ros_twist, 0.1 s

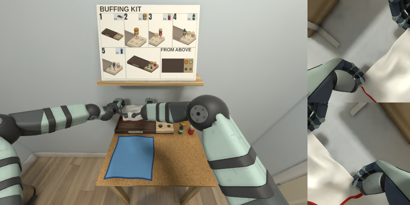R 663 41 184, 50 4 -87, 87 -1 50, 0, tips 13 41 102, 18 52 104, 4 50 104, -11 48 102. L 663 209 183, 49 -6 -87, -87 0 -49, 0, tips 14 -42 101, 18 -54 104, 4 -54 104, -10 -52 102. Base. Head 0 38. Camera 141 3 632, 79 0 -62, 0 -100 0

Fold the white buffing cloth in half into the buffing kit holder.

right_twist: {linear: {x: 0.213, y: 0.008, z: -0.037}, angular: {x: 0.03, y: -0.14, z: 0.02}}
right_gripper: {position: 0.000}
right_thumb: {thumb_x: 0.000, thumb_y: 0.000, thumb_z: 0.000}
right_index: {index_x: 0.000, index_y: 0.000, index_z: 0.000}
right_middle: {middle_x: 0.000, middle_y: 0.000, middle_z: 0.000}
right_ring: {ring_x: 0.000, ring_y: 0.000, ring_z: 0.000}
left_twist: {linear: {x: 0.209, y: 0.007, z: -0.035}, angular: {x: 0.01, y: -0.16, z: -0.04}}
left_gripper: {position: 0.000}
left_thumb: {thumb_x: 0.000, thumb_y: 0.000, thumb_z: 0.000}
left_index: {index_x: 0.000, index_y: 0.000, index_z: 0.000}
left_middle: {middle_x: 0.000, middle_y: 0.000, middle_z: 0.000}
left_ring: {ring_x: 0.000, ring_y: 0.000, ring_z: 0.000}
cmd_vel: {linear: {x: 0.000, y: 0.000}, angular: {z: 0.00}}
head: {pan: 0.00, tilt: 0.00}
